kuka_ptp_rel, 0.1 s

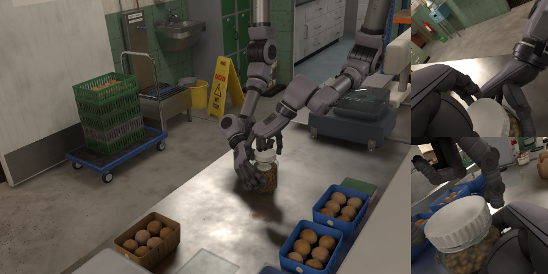R joints 5 -8 39 -93 45 118, 399 44 49, -18 82 -55, 98 21 0, 74, tips 15 3 125, 25 95 127, 5 88 125, -15 90 122, -37 90 109. L joints -9 -9 96 -162 60 132, 399 37 126, 0 0 -100, -77 63 0, 71, tips 15 -4 124, 24 -90 125, 5 -90 125, -11 -40 66, -27 -37 59. Torso joints 739. Base. Camera 1254 619 697, -64 -63 -44, -67 74 -8

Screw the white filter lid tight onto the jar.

R: GRIP(58.3)
R: SET_index({index_x 1.0, index_y 0.1, index_z 0.0})
L: GRIP(61.6)
L: SET_thumb({thumb_x 0.0, thumb_y -3.6, thumb_z 0.0})
L: SET_index({index_x -0.5, index_y 3.6, index_z 0.0})
L: SET_middle({middle_x 0.0, middle_y 3.6, middle_z 0.0})
